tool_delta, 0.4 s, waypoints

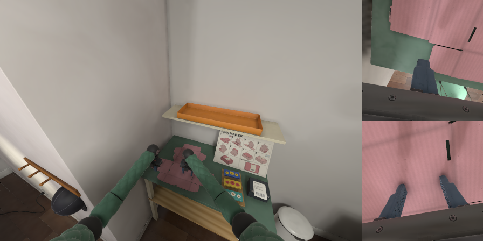R 53 895 674, 0 100 0, 94 0 -35, 60. L -202 852 674, 0 100 0, 94 0 -35, 0. Base. Camera 910, 0 50 86, 100 0 0

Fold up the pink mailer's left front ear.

R499501511500500500501 L501503534500500500500 B500500500
